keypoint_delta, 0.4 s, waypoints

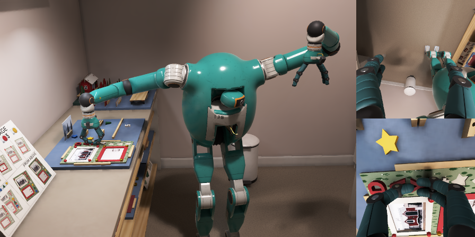R -457 716 1563, 2 100 0, 100 -2 -3, 4, tips 0 -12 130, 12 10 131, -12 9 131. L 587 410 1490, 0 100 0, -99 0 -13, 126, tips 0 75 145, 12 -74 147, -12 -74 147. Base. Camera 745, -1 35 93, 100 3 0

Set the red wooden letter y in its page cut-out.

R500499500495500500504500500t500499499i500501499m500502499 L500500500 B500500500
